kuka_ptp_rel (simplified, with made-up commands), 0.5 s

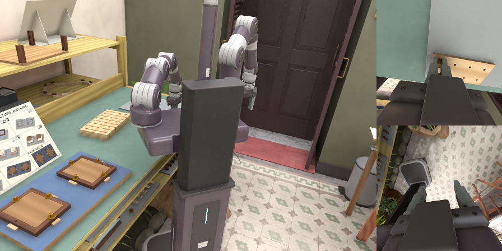R joints 52 -10 50 110 0 29 -52, 224 -403 171, 0 -1 -100, -1 -100 1, 71. L joints -33 64 16 53 0 48 78, 503 -97 36, -1 0 -100, 71 -71 -1, 11. Torso joints 793. Base. Camera -972 449 786, 81 -36 -46, -37 -93 6

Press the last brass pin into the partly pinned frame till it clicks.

R: PTP_REL {A1 0.02, A2 -0.16, A3 0.01, A4 0.16, A5 0.01, A6 -0.04, A7 -0.03}
L: PTP_REL {A1 1.75, A2 -10.24, A3 3.79, A4 9.18, A5 -0.01, A6 -2.77, A7 -1.75}
L: GRIP(0.4)
